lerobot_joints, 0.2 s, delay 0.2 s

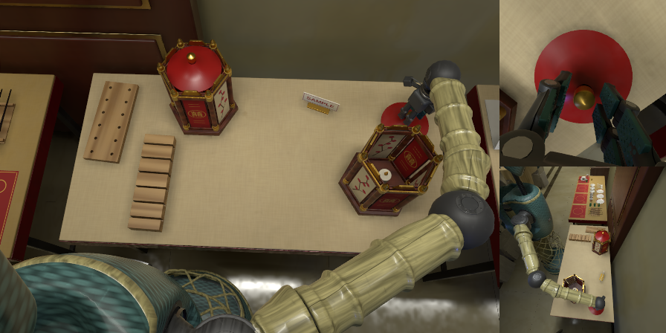R joints 79 54 78 55 97 68 -38, 851 -649 77, 1 0 -100, 63 -78 1, 40. Torso joints 782. Base. Camera 156 -255 1252, 33 8 -94, 19 -98 -1
{"j1.pos": 79.0, "j2.pos": 53.8, "j3.pos": 77.8, "j4.pos": 55.4, "j5.pos": 96.7, "j6.pos": 68.5, "j7.pos": -37.9, "grip.pos": 36, "t1.pos": 781.7, "forward.pos": 0.0, "left.pos": 0.0, "turn_left.pos": 0.0}

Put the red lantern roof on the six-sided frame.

{"j1.pos": 78.6, "j2.pos": 53.7, "j3.pos": 78.2, "j4.pos": 55.3, "j5.pos": 96.4, "j6.pos": 68.2, "j7.pos": -37.9, "grip.pos": 36, "t1.pos": 779.3, "forward.pos": 0.0, "left.pos": 0.0, "turn_left.pos": 0.0}
